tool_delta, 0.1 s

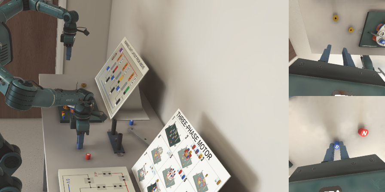R -149 875 1418, -1 100 1, 26 1 -97, 18. L -303 719 2009, 0 100 0, 6 0 -100, 37. Base. Camera 896, 5 41 91, 99 -13 0

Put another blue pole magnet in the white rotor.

R500500496500500500482 L500500500 B500500500
